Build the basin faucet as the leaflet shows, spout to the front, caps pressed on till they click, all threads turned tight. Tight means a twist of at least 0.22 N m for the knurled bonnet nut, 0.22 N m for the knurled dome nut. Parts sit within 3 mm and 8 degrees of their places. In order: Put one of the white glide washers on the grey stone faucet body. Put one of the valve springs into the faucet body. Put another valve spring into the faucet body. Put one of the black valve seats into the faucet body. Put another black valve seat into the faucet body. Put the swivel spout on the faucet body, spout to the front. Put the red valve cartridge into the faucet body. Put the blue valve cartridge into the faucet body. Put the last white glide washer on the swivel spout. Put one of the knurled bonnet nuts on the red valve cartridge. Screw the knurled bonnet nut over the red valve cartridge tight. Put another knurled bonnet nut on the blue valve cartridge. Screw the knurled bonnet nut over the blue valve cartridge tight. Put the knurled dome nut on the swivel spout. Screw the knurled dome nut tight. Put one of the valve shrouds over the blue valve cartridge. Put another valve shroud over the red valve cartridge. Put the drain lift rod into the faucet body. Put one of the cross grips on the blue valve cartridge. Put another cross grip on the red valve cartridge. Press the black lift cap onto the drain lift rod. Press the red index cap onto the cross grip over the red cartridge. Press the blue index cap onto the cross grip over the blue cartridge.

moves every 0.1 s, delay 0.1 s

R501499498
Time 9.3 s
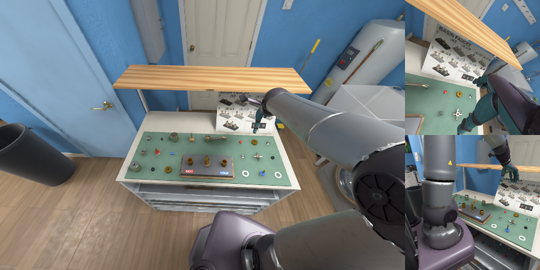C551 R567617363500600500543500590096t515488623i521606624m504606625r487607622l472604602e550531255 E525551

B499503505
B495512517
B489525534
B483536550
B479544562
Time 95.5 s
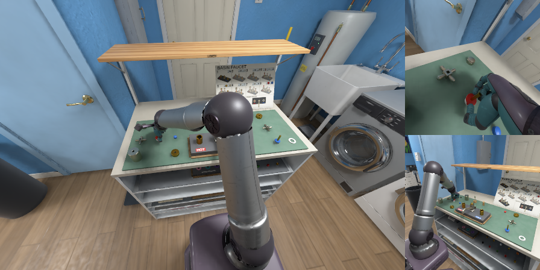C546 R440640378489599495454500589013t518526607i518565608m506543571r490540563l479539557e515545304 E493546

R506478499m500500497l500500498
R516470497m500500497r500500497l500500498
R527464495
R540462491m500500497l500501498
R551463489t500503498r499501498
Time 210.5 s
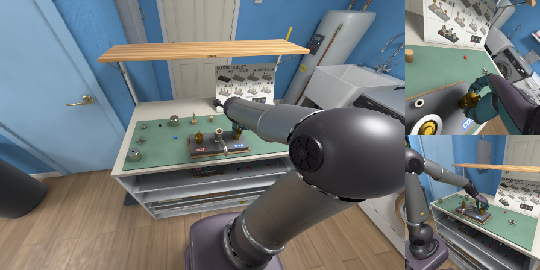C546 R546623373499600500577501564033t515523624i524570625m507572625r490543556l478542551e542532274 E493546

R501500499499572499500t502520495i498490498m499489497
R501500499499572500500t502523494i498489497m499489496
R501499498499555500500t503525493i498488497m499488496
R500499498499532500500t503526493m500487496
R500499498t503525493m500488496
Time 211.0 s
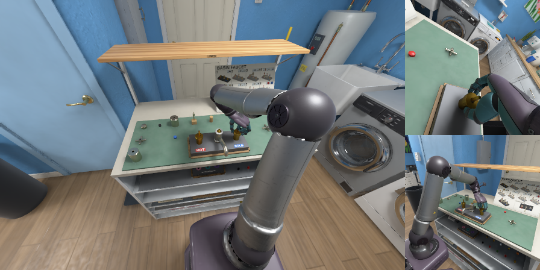C546 R547623373500600501596500472033t515522624i524569625m506571625r490543556l478542551e544540298 E493546

Rt502519495i499491498m500490497
Rt502521494i498490497
Rt502524493i498488497m500488496
Rt501515497i499493499m500493498
Rt500502500i500499500m500499500
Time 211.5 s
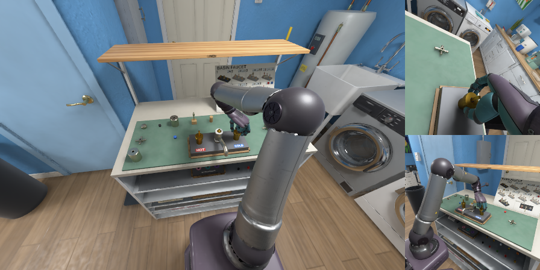C546 R547623373500600500592500462033t516522624i524570625m506571625r490543556l478542551e544541301 E493546

R500499499500499500500t500498500i500502500m500502500
Rt500496500i500503500m500504500
R500500499500498500500t500494500i500507500m500506500r500499501l500499501
Rt499495500i500507500m500505500r500497503
R501500499500490500500t499498500i500504500m500502500r500498506l501498505
R501499499501469500500r500499504l501499503
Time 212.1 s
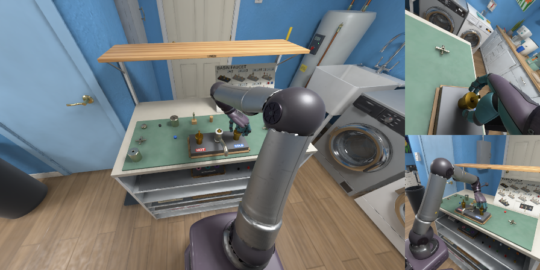C546 R547623373500600500593500464047t515515625i524578626m507578626r490541558l478541552e544541301 E493546

R500499499501448500500i499499500r500500503l501499506
R500499498501434500500r500500502
R499499498500429500500l500499504
R499499498500430500500r500500502
R500499498501433499500r500500502
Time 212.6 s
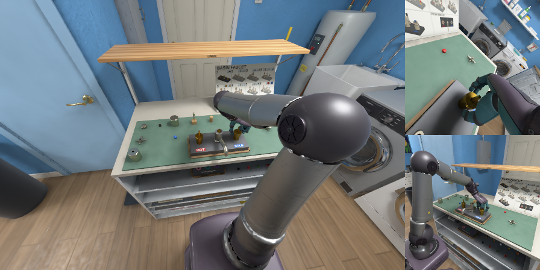C546 R547623373499600499592501538047t515516625i523577626m507578626r490540563l479539559e543535284 E493546

R500499498501443499500r500500502
R500498498502452500500r500500502
R501498499501459500500
R501498499501463500500
R502499500501465500500
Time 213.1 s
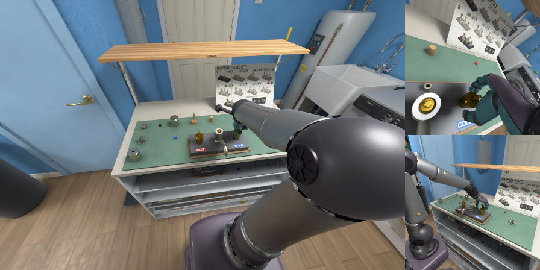C546 R546623372500600499541501591047t515516625i523577626m507578626r491540566l479539559e538532267 E493546

R502499500501466500500
R502499500501466500500
R502499500501465500500
R501499500501461501500e521502509
R501499500501456501500
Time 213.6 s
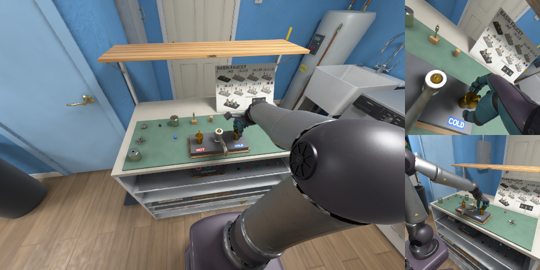C546 R547623372500600499494501600047t515516625i523577626m507578626r491540566l479539559e539532267 E493546

R501498500501451501500
R500498499501443501500
R500499499501436501500
R501500499501430501500e570527541
R502500499501428501500
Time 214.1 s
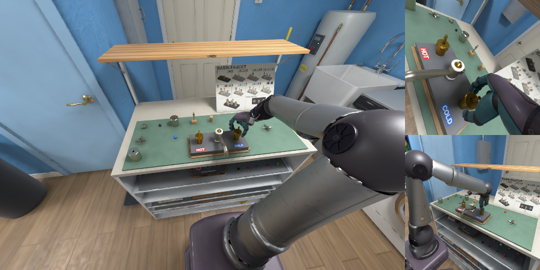C546 R546622372500600500426500568047t515516625i523577626m507578626r491540566l479539559e555535275 E493546

R502500499500427500500
R502500499500426500500
R502501500499426499500
R502501500499429499500
R501501500499448499500
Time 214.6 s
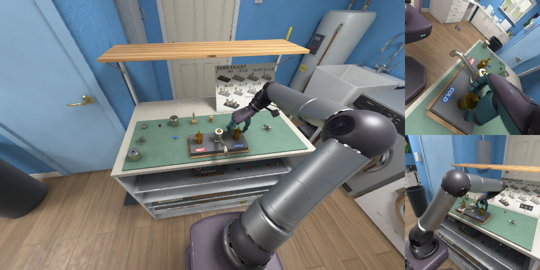C546 R547622372499600501404500471047t515516625i523577626m507578626r491540566l479539559e577550295 E493546

R501500499499470499500
R500500499
hold
hold
hold
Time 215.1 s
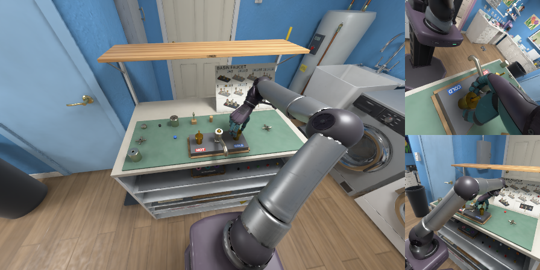C546 R547623372500600500421500439047t515516625i523577626m507578626r491540566l479539559e578557306 E493546

R500499499500501500500t500510500i500494500m500489500
hold
R500499499500502500500t500505500i500494500m500494500
Ri500498500
Rt501517496i499492498m499490496r500500499l500500499
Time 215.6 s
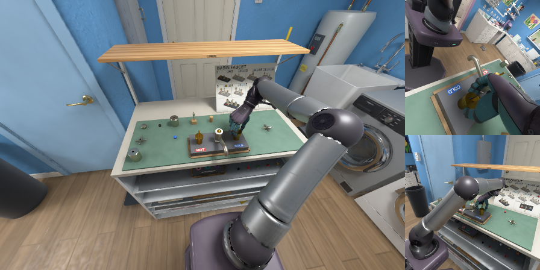C546 R547622372500600500420500440036t515521625i523572626m507573627r491540566l479539559e578557306 E493546

R500500499500505500500t503532489i499485495m499483493r500500497l501500497
R500500499500524500500t504537486i498482495m499480492
R500499498500546500500t503534487i498484495m499482493r500500497l501501497
R499499498500563500500t503533488i498484496r500500497l501501497
R499499498500571500500t503531489i498485496m500483494
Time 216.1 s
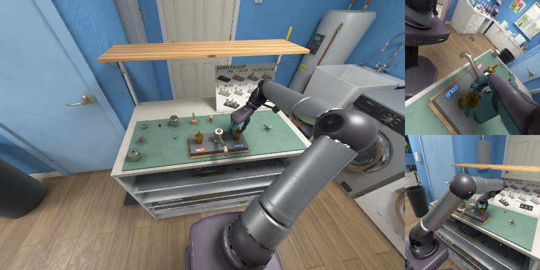C546 R547623372500600500406500467032t515524624i524571625m505571626r491540562l479539556e578554301 E493546

R499499499500573500500t503529490i498486496m501484494r499500497l500500498
R499499499501574500500t503527491i498488497m500485495r499500497l500500498
R499499499501574500500t503525492i499489497m500486495l500500498
R500499499501572500500t503524493i499490498m500487496r500501498l500501498
R500499499501566500500t502523493m500488496
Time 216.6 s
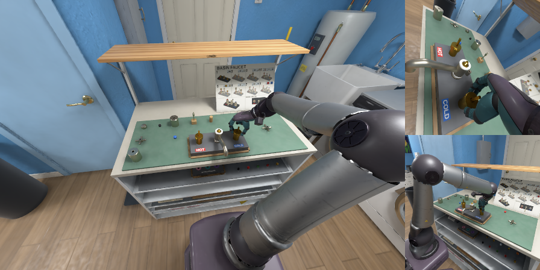C546 R546623372500600500423500564033t514523624i524570625m506571625r490540558l479540553e563538279 E493546

R500499499500559500500l500501499
R500499499500553499500t503523494r500501499l500501499
R500499500500546499500t503524493m499487495
R500499499501540499500t503525492i498488497m499486495r500501499
R500499499501536500500
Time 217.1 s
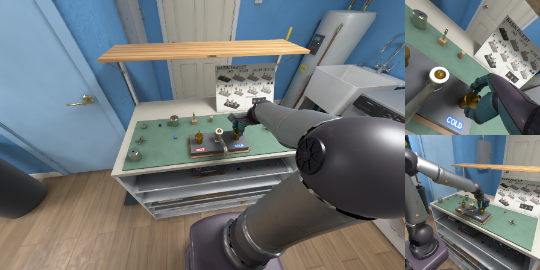C546 R547623372500600499492501600033t515523624i524571625m506572625r490541556l478542551e541532268 E493546

R500499499500534500500t503522494i498490497m500488496r499502499
R500499500500535500500t503521494
R500499500500536500500t503525492i498488497m500486495
R500499500500537500500t504529491i498485497m500483495
R501499500500539500500t504532489i498484496m499482494
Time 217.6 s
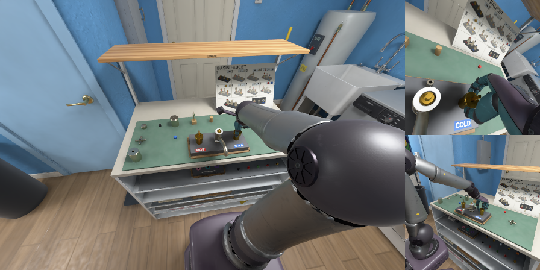C546 R546623372499600500540500591033t515524624i524571625m506572625r490543556l478542551e538532266 E493546

R501499500500546499500
R501499500500556499500t504530490i498485496m499483494
R501499500500564499500t503529490i498486496m500484494
R501499500500570500500t503528491m500485495
R501499500500572500500t503527491i498487497
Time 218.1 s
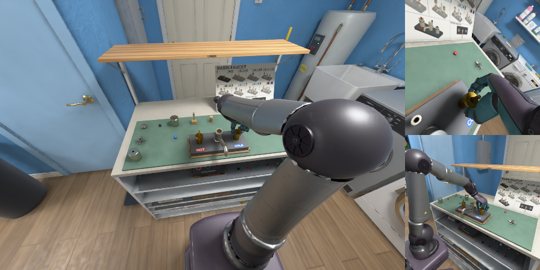C546 R547623373499600501591500541032t515523624i524570625m506571625r490543556l478542551e542533278 E493546

R501499500499573500500i498488497m500486495
R501499499499557500500t503526492
R501499499499534500500
hold
Ri499489497
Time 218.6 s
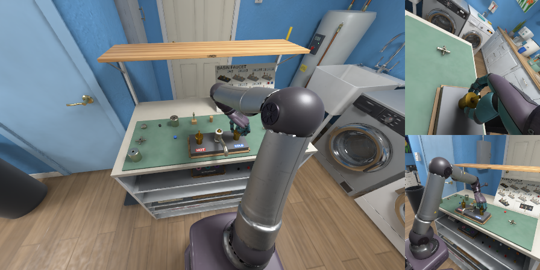C546 R547623372500600501593500464033t514523624i523570625m506571625r490543556l478542551e543540299 E493546

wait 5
R501498499
hold
hold
Rt502517496i499493499m500491498
Rt500504500i500498500m500498500
R501498499500499500500t500499500i500502500m500501500
R501499499t500497500i500504500m500503500
R500499499500498500500t500493499i500507499m500506499r500499501l500500501
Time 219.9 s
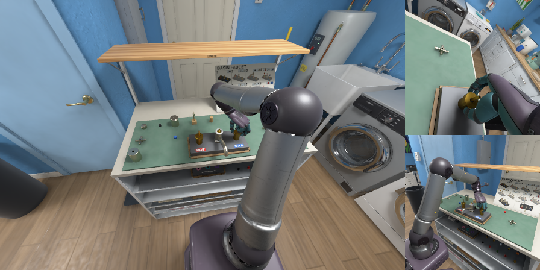C546 R547623373500600500593500462036t515521625i524571625m506572626r490543556l478542551e543541300 E493546

R500500499500495500500i500505500m500506499r500498504l500499504
R500500499500476500500t500497500m500503500l500499503
R500500499500454500500r500499506l501498505
R500499498500437500500t501501500m500499500l500500503
R500498497500430500500r500500504l500500503
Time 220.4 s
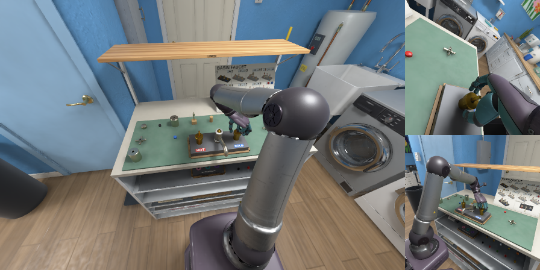C546 R547623373500600500599500484048t514515624i524577625m506578625r490541560l478540555e542538295 E493546

R500499498500429500500t500501500
R500499498501431500500r500500502l501500501
R500499498501440500500l501500501
R500498498502450500500
R501498499502458500500r500499501l500499501
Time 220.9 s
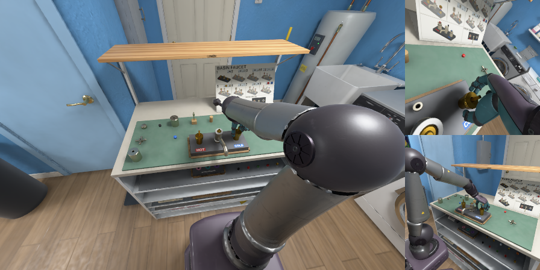C546 R547623372499600499569502572046t515516624i524577625m506578625r490541565l478540558e539532272 E493546

R501499499501462500500
R502499499501464500500
R502499499501465500500l501500501
R502499500501466500500
R501499500501466500500
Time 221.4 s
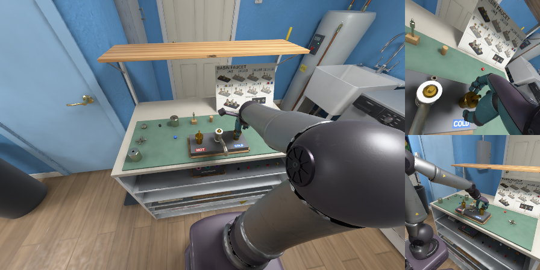C546 R547623372500600499521501598046t515516624i524577625m506578625r490540566l478539559e537532266 E493546

R501499500501463500500
R501499500501458500500e523503513
R501498500501453501500
R501498500501446501500
R501498500501437501500
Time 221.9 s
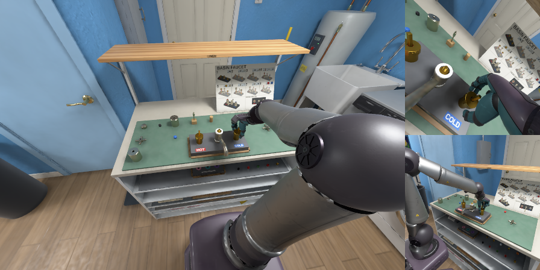C546 R547623372501600499467501594046t515516624i524577625m506578625r490540566l479539560e544532270 E493546

R501499499501431501500
R502500499501428501500
R502500499500427500500
R502501499500426500500
R502501499499426499500
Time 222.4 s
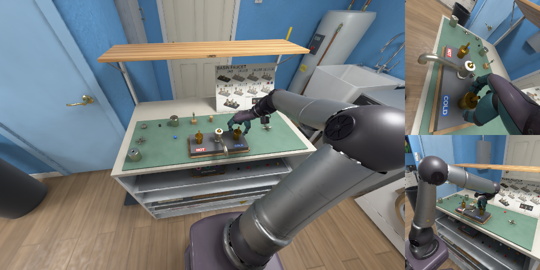C546 R547622372500600501404500529046t515516624i524577625m506578625r490540566l479539560e565540285 E493546

R502501499499427499500
R501500500499441499500
R500500500499464499500
R500500499499484499500
hold
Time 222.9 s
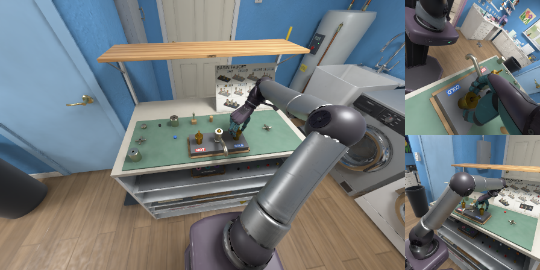C546 R547622372499600501418500442046t515516624i524577625m506578625r490540566l479539560e574553305 E493546

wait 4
R499500499
hold
hold
hold
Rt500507500i500493500m500493500
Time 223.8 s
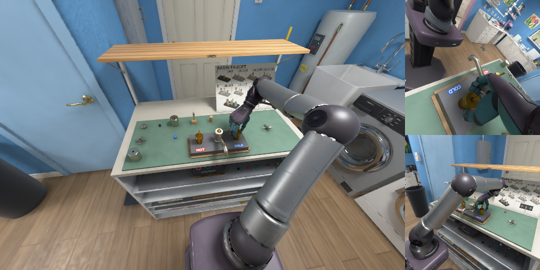C546 R547623372500600500421500439046t515516624i524577625m506578625r490540566l479539560e574554306 E493546

R500500499500501500500t500505500i500498500m500498500
Rt502519496i499491499m500492498r500501498l500500498
R500500499500502500500t500499500i500495500m500495500r500501500l500499500
Ri500499500m500501500r500500501
R499499499500505500500t501516497i499494499m500493498r500500499l500500499
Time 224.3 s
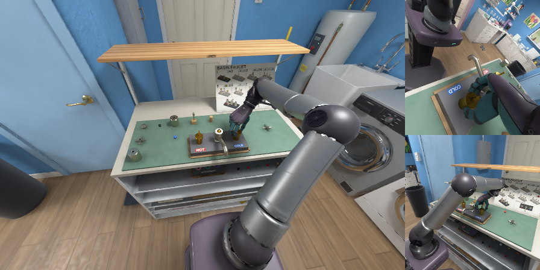C546 R547623372500600500420500440036t515521624i524571625m506572625r490541565l479539559e574554306 E493546

R500499499500524500500t504535488i498486496m499486494r500500497l501500498
R500499499500546500500t505545480i498480493m499480492l501501497
R499499498501563500500t505543481i498479493r500500497l501501497
R498499498501570500500t505543481i497478493m500479492r500500497
R498499498500573500500t505541482i497479494l500500498
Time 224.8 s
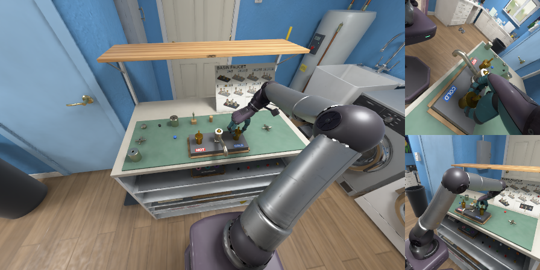C546 R547623372500600500401500486032t515524624i525570625m505572624r490540562l479540556e573548297 E493546

R498499499500574501500t505538484i497481495m500482494r500500497l500500498
R499499499501574501500t504535487i498484496m500484495l500500498
R499499499501573500500t504531490i498487497m500486496r500501497l500501498
R499499499501566500500t504527491i498488497m500488496l500501498
R499499499501558500500t503524493i498489498m500489497r500501498
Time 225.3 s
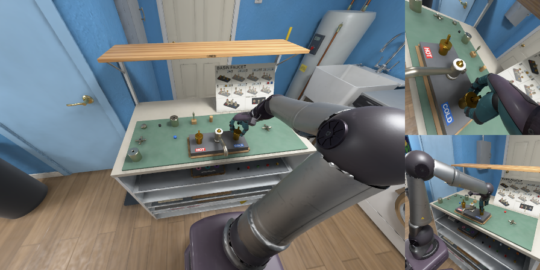C546 R547623372500600499437501578032t514523624i524570625m506572625r490541558l478540553e554535277 E493546

R500500499501551500500t503522494i498490498m500490497r500501499l500501499
R500500500500545499500r500501499l500501499
R500499500500540499500i498489497m500489497r500501499
R499499500500536500500t503524493i498487497m500488496r500501499
R499499499501534500500t504529490i498486496m499486495
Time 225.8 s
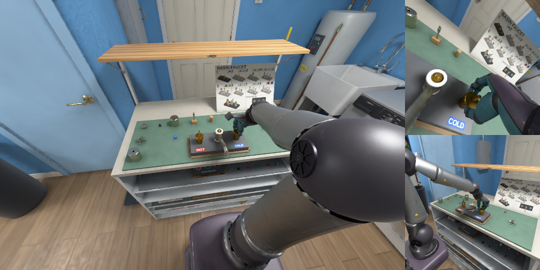C546 R547623372500600499501501600033t515523624i524571625m506572625r490542556l478542551e539532267 E493546

R500500499501535500500t504530490i498485496m499485495
R500500500500536499500t504531489i498484496
R500499500500537499500t504532489m500484495
R500499500500538499500t504531489
R501499500500545500500m500485495
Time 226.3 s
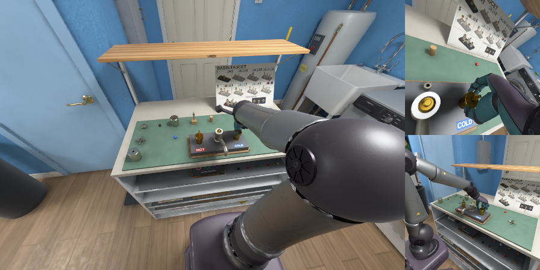C546 R546623372499600500549500587032t515524624i524571625m506572625r490543556l478542551e538532267 E493546

R501499500500555500500t503529490i497485496
R501499501500564500500
R501499501500569499500t503527491i498485496m500486496
R502499500500572499500
R502499499499573500500t502527491i498486496m500487496
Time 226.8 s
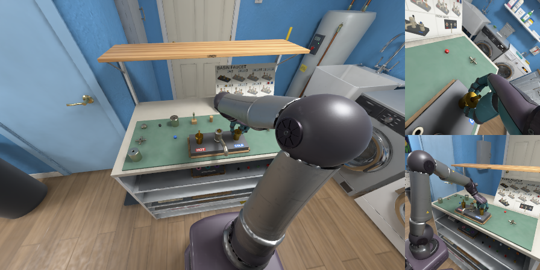C546 R547623373499600501597500524032t516523624i524571625m506572625r490543556l478542551e541534282 E493546

R501499499499559500500t502527492m500488496
R501499499499536500500t502526492i498487497
hold
hold
hold
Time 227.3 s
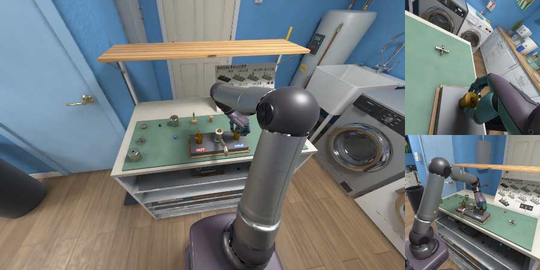C546 R547623372500600500593500463033t515523624i524571625m506572625r490543556l478542551e541540300 E493546

hold
Rt501519495i499491498m500492497
Rt500506499i500497499m500497499
R501499499500499500500t500499500i500501500m500501500
Rt500497500i500503500m500503500
R500500499500498500500t500494500i500505500m500505500
R500500499500495500500t500494500i500507500m500507500r500497503l500499501
R500500499500476501500i500503500m501503500r500498506l501498505
R500499499500454501500t500499500r500499505l500499504e503485462
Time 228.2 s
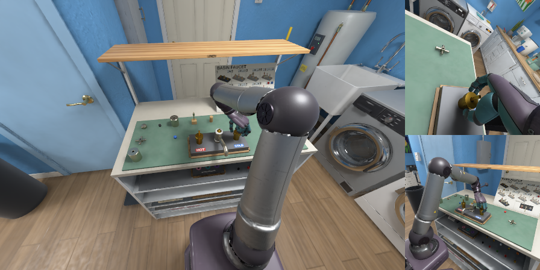C546 R547623372500600500593500464045t515517624i524577625m506577625r490542556l478541551e541540300 E493546

R500499498501437500500r500500503l500500504
R500499498501430500500m500499500r500500502l501499504
R499499498501429499500r500500502
R499499498501431499500r500500502l501499503
R499499498501440500500r500500502
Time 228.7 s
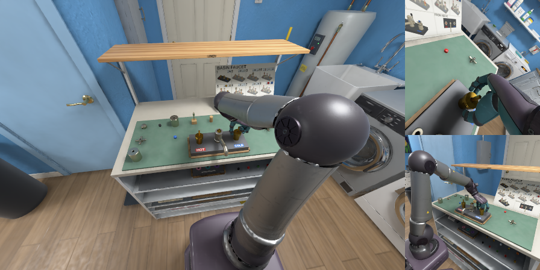C546 R547623373499600500591501542047t515516624i524577625m506578625r490540563l479539558e541534280 E493546

R500499498501450500500r500500502l500500501
R501498499501458500500r500500502
R501498499501462500500
R502498500501464500500
R502499500501465500500
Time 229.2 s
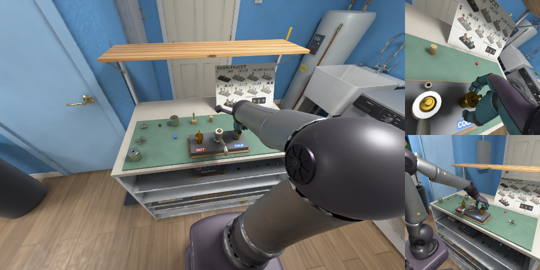C546 R546623372500600499540501592046t515516624i524577625m506577625r490540566l479539560e537532267 E493546

R502499500501466500500
R501499500501467500500
R501499500501465500500
R501499500501460501500e521502512
R501499500501455501500
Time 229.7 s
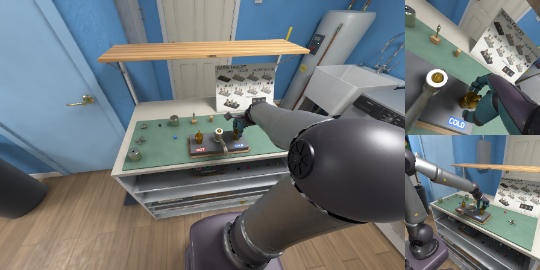C546 R546623372500600499493501600046t515516624i524577625m506577625r490540566l479539560e539532267 E493546

R501499500501448501500
R501499499501440501500
R501499499501433501500
R501499499501428501500
R502500499500427500500
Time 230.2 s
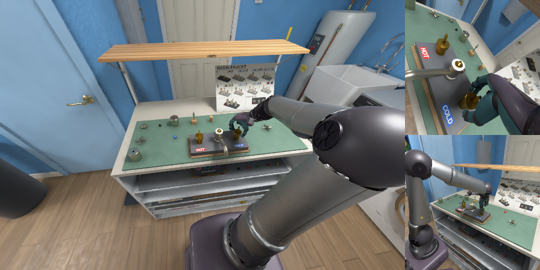C546 R546623372500600500427500568046t515516624i524577625m506577625r490540566l479539560e554535277 E493546

R502500499500426500500
R502501499499427500500
R502501499499427500500
R502501500499437499500
R501500500499459499500
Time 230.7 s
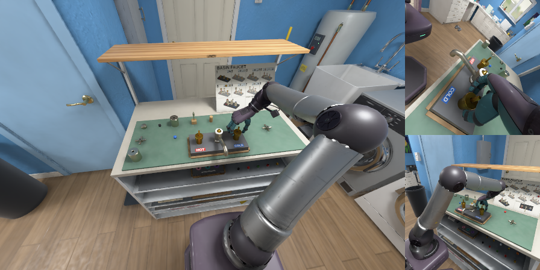C546 R547623372499600501404499471046t515516624i524577625m506577625r490540566l479539560e572548298 E493546

R500500499499480499500
hold
hold
hold
Rt500505500i500495500m500496500
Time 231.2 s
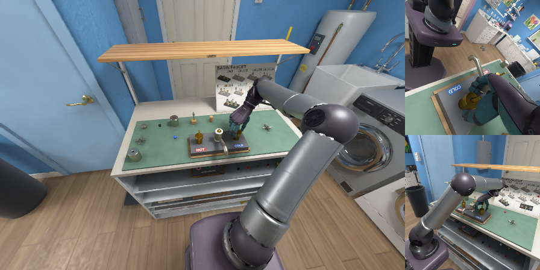C546 R547623372499600500421499439046t515516624i524577625m506577625r490540566l479539560e573554306 E493546

R500499499500501499500t500511500m500490500
Rt500505500i500495500m500495500
R500499499500502500500t499500500i500495500
Ri500495500m500501500
R500500499500505500500t500510498i499497499m500495499
